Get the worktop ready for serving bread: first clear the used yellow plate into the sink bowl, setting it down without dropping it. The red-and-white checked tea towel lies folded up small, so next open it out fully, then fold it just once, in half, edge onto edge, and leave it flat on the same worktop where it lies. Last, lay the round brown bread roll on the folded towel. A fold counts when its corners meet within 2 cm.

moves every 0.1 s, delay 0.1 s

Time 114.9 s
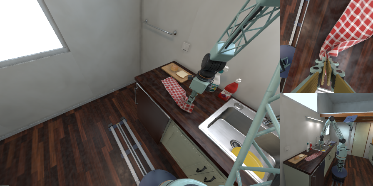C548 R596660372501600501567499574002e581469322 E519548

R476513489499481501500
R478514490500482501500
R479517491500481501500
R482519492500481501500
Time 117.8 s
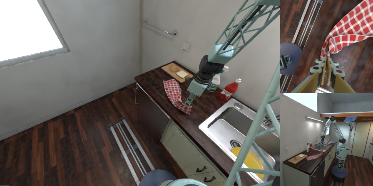C548 R595658368499600500571501570002e582467319 E519548

R521495505500518499500
R521495504500518499500
R521496504500516499500
R518497504500514499500
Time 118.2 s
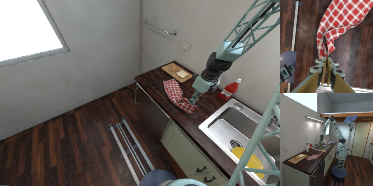C548 R603656370499600500586501552002e586467318 E519548

R511498503500509499500
hold
hold
hold
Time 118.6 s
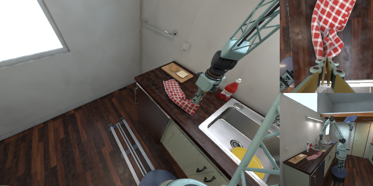C548 R608655371500600500592500540002e588467317 E519548

hold
hold
hold
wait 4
R498487506500506500500
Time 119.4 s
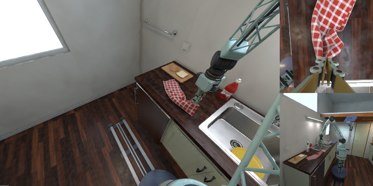C548 R608655371500600500592500540002e588467317 E519548

R495473513500512500500
R493463517500516500500
R493463519500517500500
R493461520500517501500
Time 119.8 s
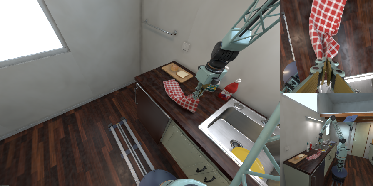C548 R605641378501600500598499519002e583462310 E519548

R493461519500517501500
R493461519500518500500
R493461519500518500500
R493459517500518501500
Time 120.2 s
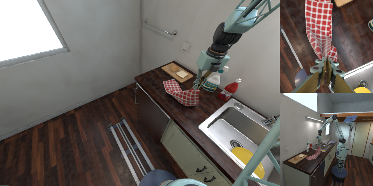C548 R603626385501600500600499496002e579459305 E519548

R493459514500518501500
R493458511500518501500
R492457509500519500500
R493457506499519500500
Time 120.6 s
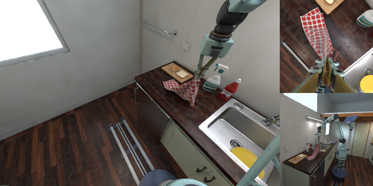C548 R600608390500600501595500470002e575455299 E519548

R493457504499519501500
R493457503500518501500
R493457503500518501500
R493457503499519500500
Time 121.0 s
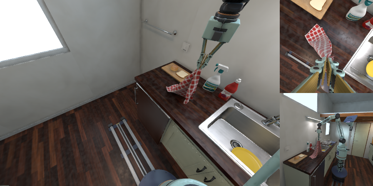C548 R597590392500600501583500445002e572451291 E519548

R493458503499519500500
R493459500499519501500
R493461497500519501500
R493464494500519501500
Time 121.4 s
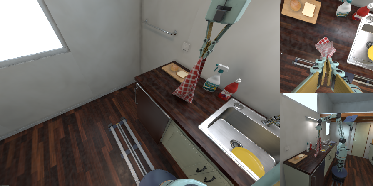C548 R593570392500600501562500421002e568448282 E519548

R492467489499518500500
R492470485499518500500
R492472482499519501500
R492474479499519501500
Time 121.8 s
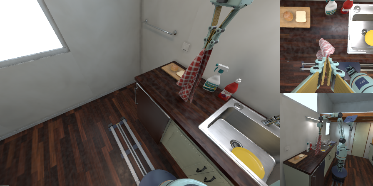C548 R590556386501600501538501407002e566445273 E519548

R492475477499518501500
R492476476499518500500
R492477476499518500500
R493478478499517501500
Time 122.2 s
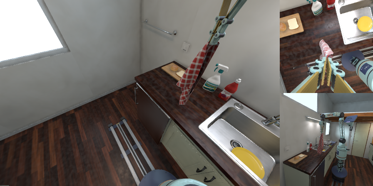C548 R587546376501600501511501401002e563442261 E519548

R494481481498515501500
R497489489498509501500
hold
hold
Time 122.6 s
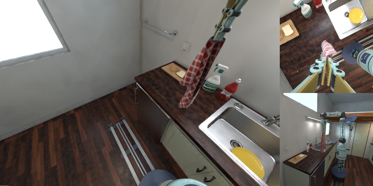C548 R585540371500600501497501400002e562441256 E519548

hold
hold
hold
hold
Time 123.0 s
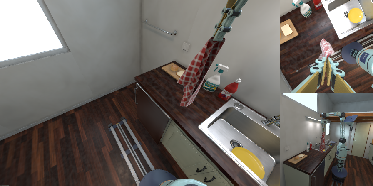C548 R585541371500600500497500400002e562441257 E519548

hold
hold
hold
hold
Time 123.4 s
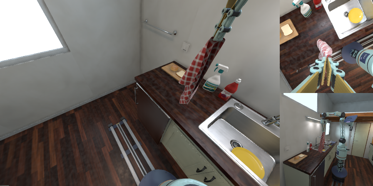C548 R585541371500600500497500400002e562441257 E519548

hold
hold
hold
hold
